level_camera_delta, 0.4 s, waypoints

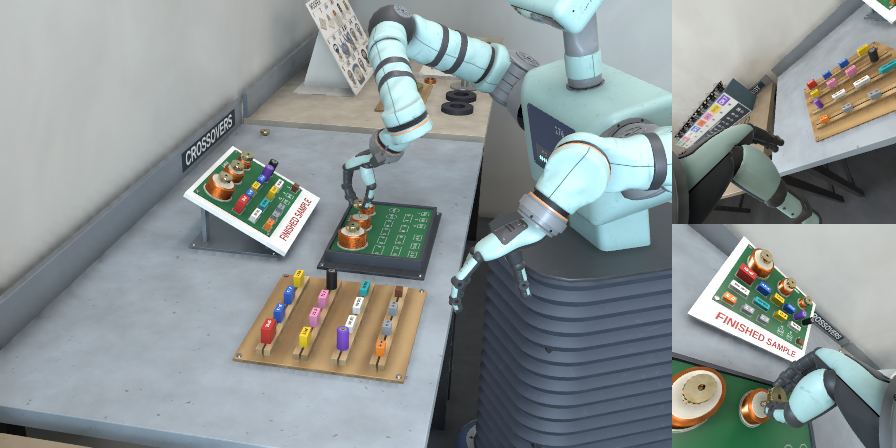R 48 615 1464, 0 100 1, -73 0 68, 18, tips 12 22 104, 18 52 106, 4 53 106. L 209 544 976, 0 100 0, 97 0 25, 81, tips 13 10 103, 18 -89 104, 3 -90 105. Base. Camera 1538, 0 41 91, 100 -1 0

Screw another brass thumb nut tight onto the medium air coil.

R502500496500500500485t502520493i499487496m500494497 L500500500501499500500 B500499501
